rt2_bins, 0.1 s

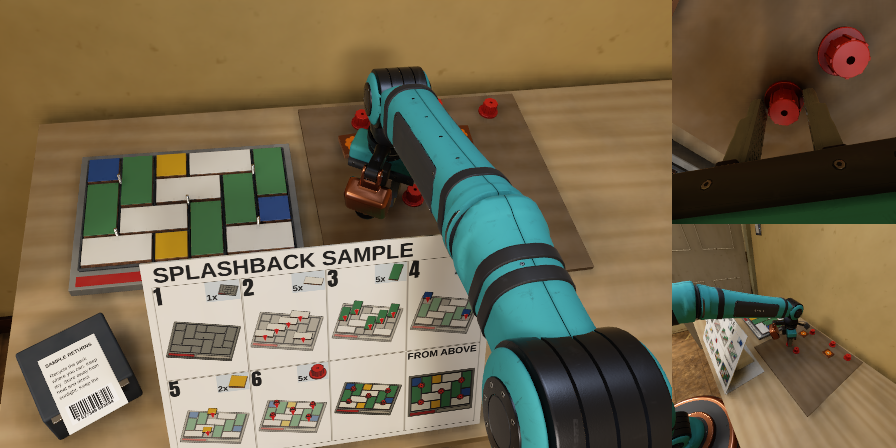R 726 -110 30, 0 0 -100, -64 -77 0, 36. Base. Camera 111 231 884, 54 -24 -81, -32 -95 6

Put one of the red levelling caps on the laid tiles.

0 128 128 128 128 128 128 218 128 128 128
